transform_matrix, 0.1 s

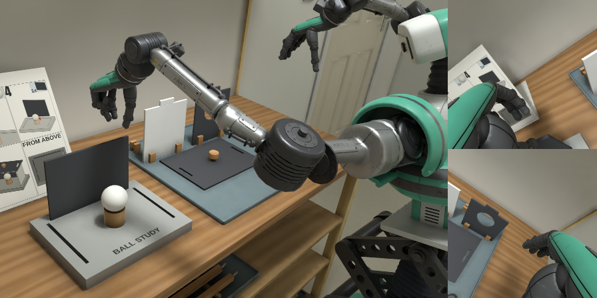R 454 77 1098, 0 0 -100, 100 0 0, 96, tips 15 -12 123, 21 106 124, 4 106 125, -13 107 122, -28 104 102. L 545 585 994, 3 -3 -100, -99 -14 -2, 34, tips 15 -22 124, 24 -72 126, 7 -71 125, -9 -40 63, -22 -39 58. Base. Camera -208 1022 1395, 61 -64 -47, -67 -73 12
right matrix: 0.000 1.000 -0.001 0.454 1.000 0.000 0.000 0.077 0.000 -0.001 -1.000 1.098; gripper: 0.096; thumb: 0.015 -0.012 0.123; index: 0.021 0.106 0.124; middle: 0.004 0.106 0.125; ring: -0.013 0.107 0.122; little: -0.028 0.104 0.102
left matrix: 0.142 -0.989 0.027 0.545 -0.989 -0.143 -0.031 0.585 0.034 -0.022 -0.999 0.994; gripper: 0.034; thumb: 0.015 -0.022 0.124; index: 0.024 -0.072 0.126; middle: 0.007 -0.071 0.125; ring: -0.009 -0.040 0.063; little: -0.022 -0.039 0.058
base: 0.000 0.000 0.000

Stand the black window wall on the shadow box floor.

right matrix: 0.000 1.000 -0.001 0.454 1.000 0.000 0.001 0.077 0.001 -0.001 -1.000 1.098
left matrix: 0.134 -0.991 0.029 0.558 -0.990 -0.135 -0.050 0.532 0.054 -0.022 -0.998 0.994; ring: -0.009 -0.040 0.065; little: -0.022 -0.039 0.059
